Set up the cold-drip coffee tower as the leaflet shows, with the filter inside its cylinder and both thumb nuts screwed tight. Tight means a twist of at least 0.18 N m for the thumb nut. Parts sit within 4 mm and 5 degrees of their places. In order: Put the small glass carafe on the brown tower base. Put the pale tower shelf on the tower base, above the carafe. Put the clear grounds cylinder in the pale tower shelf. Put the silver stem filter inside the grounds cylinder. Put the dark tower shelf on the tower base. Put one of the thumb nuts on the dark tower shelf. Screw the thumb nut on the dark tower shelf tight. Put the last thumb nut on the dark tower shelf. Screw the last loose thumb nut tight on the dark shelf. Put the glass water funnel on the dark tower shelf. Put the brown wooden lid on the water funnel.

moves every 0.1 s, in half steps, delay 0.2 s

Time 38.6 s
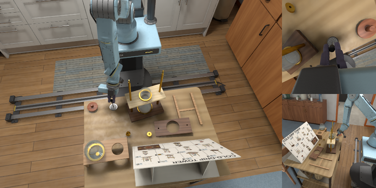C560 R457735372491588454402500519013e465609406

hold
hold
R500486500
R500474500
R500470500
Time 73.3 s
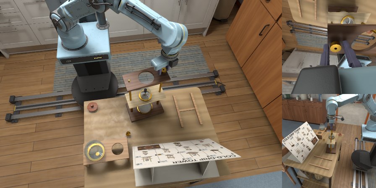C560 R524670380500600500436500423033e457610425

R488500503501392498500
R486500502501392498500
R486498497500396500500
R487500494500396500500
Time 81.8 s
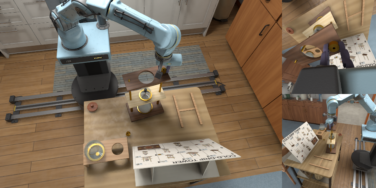C560 R519670377500600500600500498023e447610414

R502500510500588500500
R505500509500600500500
R506500510500602500500
R507500508500602500500
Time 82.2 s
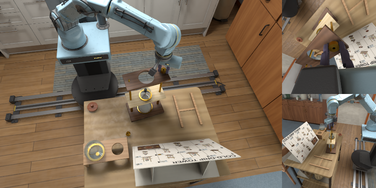C560 R519670378500600500588500453023e449609417

R510500507499604502500
R512500503499606502500
R513500502500606500500
R512500499500606500500
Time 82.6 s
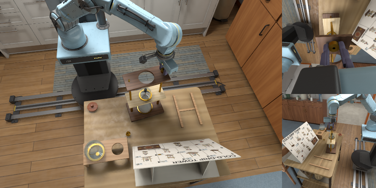C560 R521670380500600500519500402023e452609421

R511500496499604502490
R512500495499608502500
R511500492500608500500
R509500491499610502500
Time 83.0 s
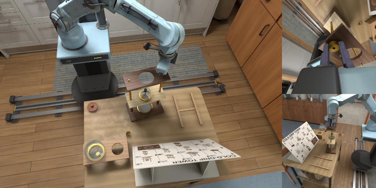C560 R523670380500600500450500413023e456610424

R506502487499610502500
R504502487497612501500
R502502487497612501500
R500502487499612502500
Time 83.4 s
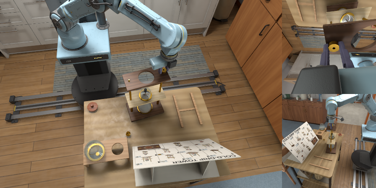C560 R525670378500600501402500479023e460613427

R497502488499610502500
R495502488499612502500
R492502489499612502500
R490502493499610502500
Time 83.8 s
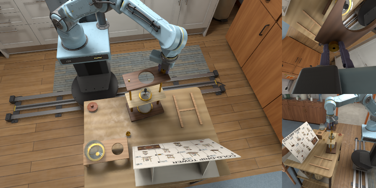C560 R524670376500600500420500559023e463614429

R489502495499610502500
R488502497499610502500
R487502498499610502500
R488502501499610502500
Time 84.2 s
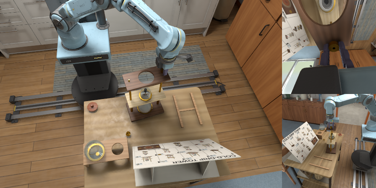C560 R522670374500600500491500600023e465614433

R489502504499612502500e519506529
R491502505499584502500
R495502502500538500514
R498502499500508500510
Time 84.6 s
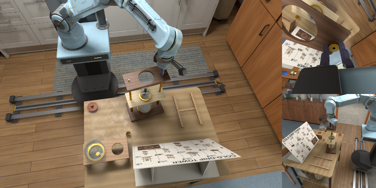C560 R520670375500600500570500572023e468615438

hold
hold
hold
hold
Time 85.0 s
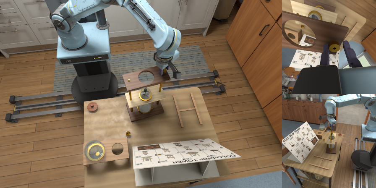C560 R520670375500600500572500569033e468615438

R503500495500454500500
R505498489500406500500
R510498489500388500500
R513500495500388500500
R515500501502390501500
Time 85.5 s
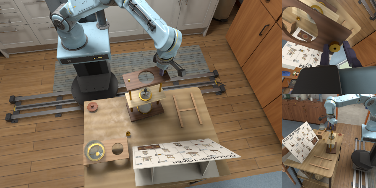C560 R521670373500600500535500594033e466615434

R514500503502390501500
R515500505500390500500
R514500509500388500500
R510500512500390500500
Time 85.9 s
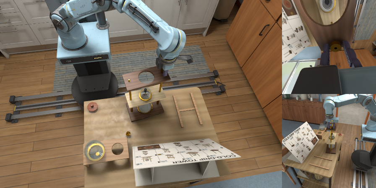C560 R524670374500600500453500588033e464616429

R507500512501388498500
R505500513501390498500
R501500516502390501500
R498500517500390500500
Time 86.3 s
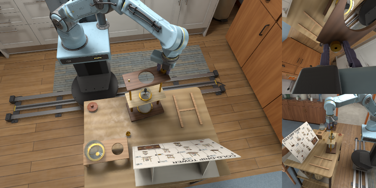C560 R526670376500600500403500523033e462614427

R496500513500390500500
R492500512500390500500
R490500511500390500500
R487498509500390500500
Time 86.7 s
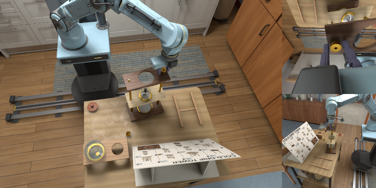C560 R525670379500600500418500442033e458612425

R486498506500388500500
R486502502501392498500
R485500499501394498500
R486498497500396500500
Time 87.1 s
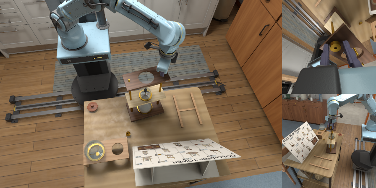C560 R522670381500600500499500400033e453608423

R487500496500394500500
R488502492500396500500
R490500488500396500500
R495500488502402501500
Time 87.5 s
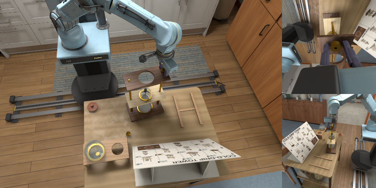C560 R520670380500600500564500423033e449607419

R500500487502402501500
R503500488501418498500
R503500495501456498500
R501500498500488500482
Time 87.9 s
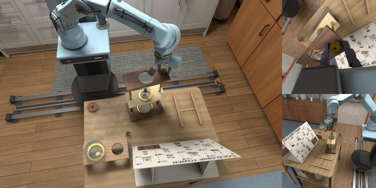C560 R519670378499600500599501486033e447610415

hold
hold
hold
hold
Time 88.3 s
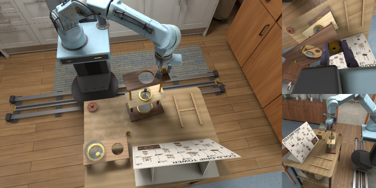C560 R519670377500600500600500498024e447610414

hold
R499500502500516500500
R501500507500554500500
R502500510500588500500
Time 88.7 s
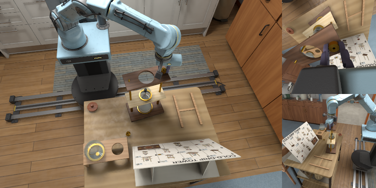C560 R519670377500600500600500496023e447610415

R505500509500600500500
R506500510500602500500
R507500508499602502500
R510500507499604502500
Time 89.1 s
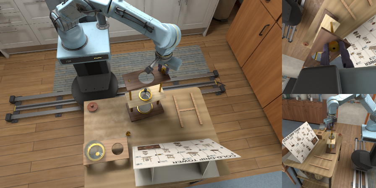C560 R520670379500600500577500436023e449609418

R512500503499606502500
R513500502499606502500
R512500499499606502500
R511500496499604502500
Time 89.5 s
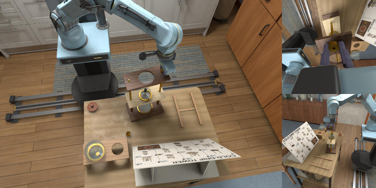C560 R522670380500600500498500400023e453609422

R512500495499608502500
R511500492499610502500
R509500491499612502500
R505500489499610502500
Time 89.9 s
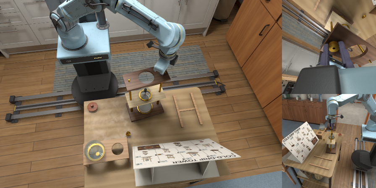C560 R524670379500600501433500425023e458611425

R503500488499610502500
R502500487499612502500
R500500487499610502500
R497500488499610502500
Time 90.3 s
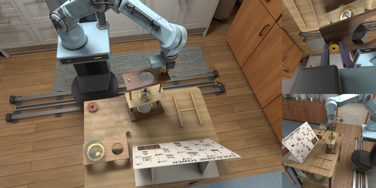C560 R525670377500600501400500501023e461613427

R495500488499612502500
R491500491499612502500
R490500493499610502500
R489500495499610502500
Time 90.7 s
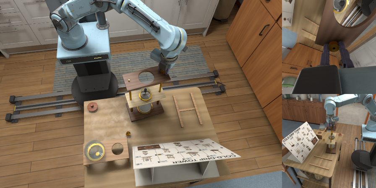C560 R524670375500600500434500575023e464614430

R488500497499612502500
R487502498499612502500
R488502503499614502500
R488502505499612502500
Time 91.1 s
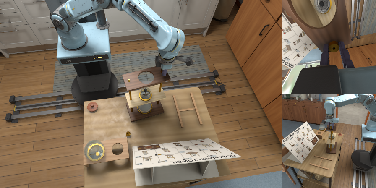C560 R522670374500600500522500598023e466614434

R491500505499582502500
R496500503500534500515
R498500499500508500510
hold
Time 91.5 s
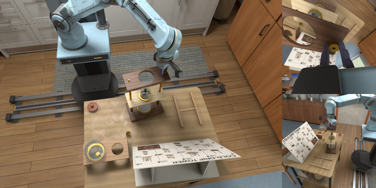C560 R520670375500600500572500569023e468614438

hold
hold
hold
hold
R500500500500492500500
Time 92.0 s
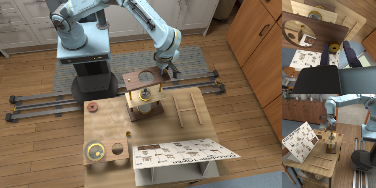C560 R520670375500600500573500569033e468614438

R503502495500452500500
R505500489502412501500
R510500489502392501500
R513500495500390500500
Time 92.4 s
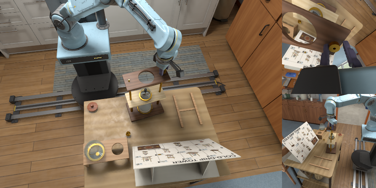C560 R520670374500600500544500590033e466615435

R515500501501388498500
R514500503501388498500
R513500504500390500500
R514500509500390500500
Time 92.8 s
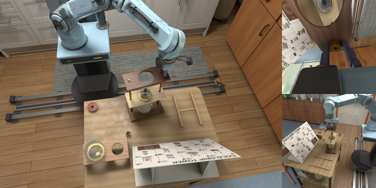C560 R524671374500600500454500589033e464615429

R510500512500388500500
R507500512500388500500
R504500515500390500500
R503502517500388500500
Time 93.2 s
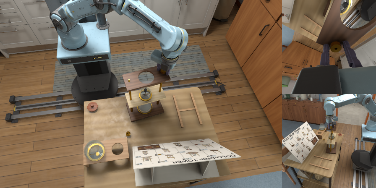C560 R526670376500600500403500524033e462615427

R499500515500388500500
R496498513502390501500
R492498512500390500500
R489500513500388500500
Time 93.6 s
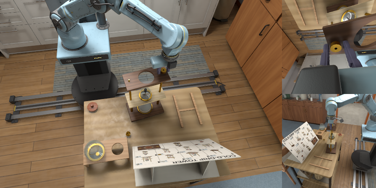C560 R526671379500600500412500452033e459613426

R487500509500390500500
R487500505501390498500
R486500502503392499500
R485498499500394500500
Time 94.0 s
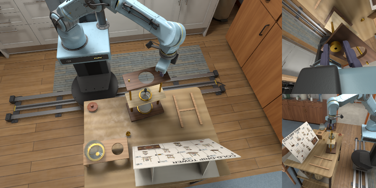C560 R523671381500600500488500401033e454609423

R486500497500394500500
R487500496500396500500
R488502492500396500500
R490500488501400498500
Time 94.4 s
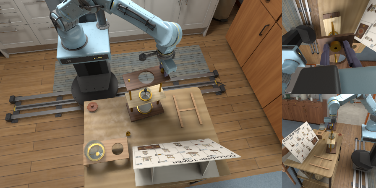C560 R520671381499600500556500417033e450608420

R495500488501402498500
R500500487500402500500
R503500488500418500500
R503500495502458501500
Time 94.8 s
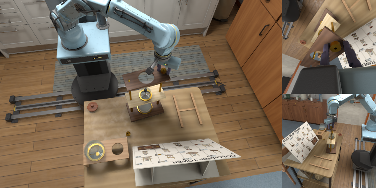C560 R519671378500600500598500479033e447609415

R501500498500488500482
hold
hold
hold
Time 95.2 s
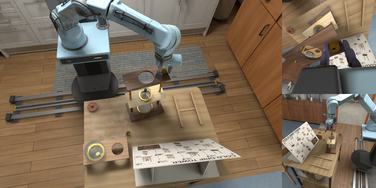C560 R519671377500600500600500498024e447610414

hold
hold
R499500502500516500500
R500500504500556500500
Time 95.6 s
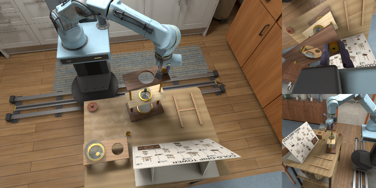C560 R519671377500600500600500496023e447610414

R502500510500588500500
R505500509500600500490
R505500509500600500500
R507500508500602500500
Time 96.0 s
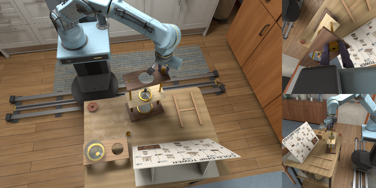C560 R520671379500600500577500437023e449609417

R508500506500606500500
R510500503499608502500
R511500501499606502500
R512500499499604502500
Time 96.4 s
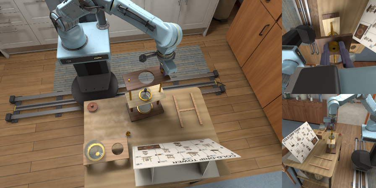C560 R522671380500600500508500400023e452609421

R511500496499604502500
R509500495499606502500
R510500494499610502500
R507502490499610502500
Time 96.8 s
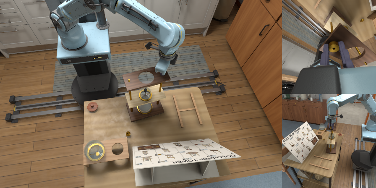C560 R524671379500600500433500426023e456610424

R505502489499608502500
R503502488499610502500
R502502487499612502500
R499502488499612502500
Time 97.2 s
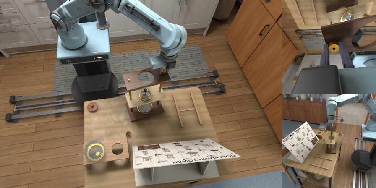C560 R525671378500600500401500490023e460613427

R497502488499612502500
R495502488499612502500
R491502491499608502500
R490502493499612502500
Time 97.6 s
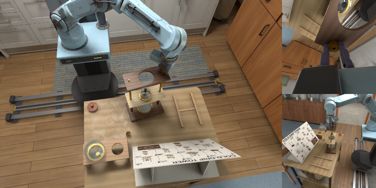C560 R524671375500600500426500567023e463614429

R489502495501610503500
R488502497500612500500
R489502499500610500500
R488502501500612500500
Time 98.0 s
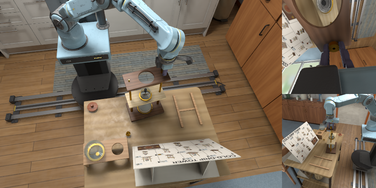C560 R522671374500600500513500599023e465614433

R489502504499608502500
R492502503499580502500
R496502503500536500515
R498502499500510500510
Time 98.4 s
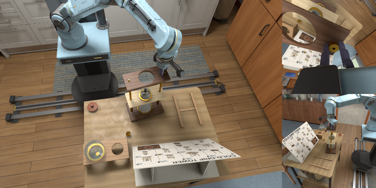C560 R520671375500600500570500572023e468614437

R500500500
hold
hold
hold
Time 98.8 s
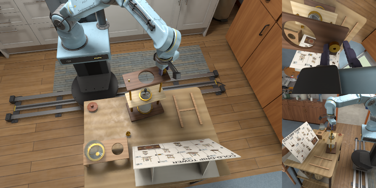C560 R520671375500600500573500569033e468614438

hold
R500500500
hold
R502500501
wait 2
R503500495500454500500
R505500489500408500500
R510500489500394500500
R514500494500392500500
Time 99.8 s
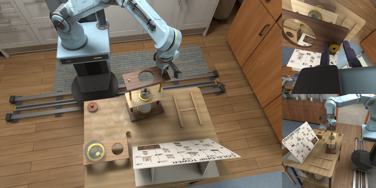C560 R520671374500600500555500584033e466614435

R514500498502394501500
R513500502502394501500
R513500506500392500500
R514500509501394498500
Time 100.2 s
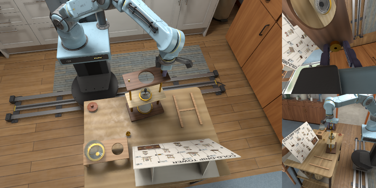C560 R523671373499600500476500597033e465616430

R511500510501392498500
R508500511500390500500
R505498513500388500500
R502500514500390500500
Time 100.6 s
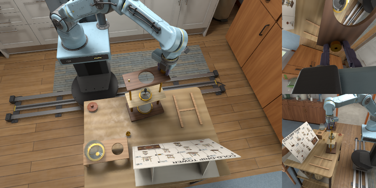C560 R526671376500600500408500538033e463615427

R497502514500388500500
R497500516500388500500
R493498514500388500500
R489500513500386500500
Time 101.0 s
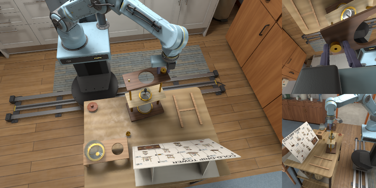C560 R526671379500600500410500457033e459613426

R489500508500390500500
R488500507500392500500
R485500504502394501500
R485498499500394500500
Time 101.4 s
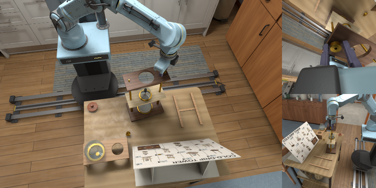C560 R523671381500600500474500403033e454609423

R487500496501392498500
R490500493501398498500
R494500490500412500500
R497500492500448500500
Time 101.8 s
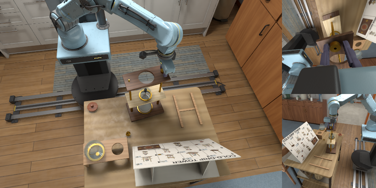C560 R520671380500600500551500414033e450608419

R499500497500486500482
hold
R501500498
R501500498500500500500
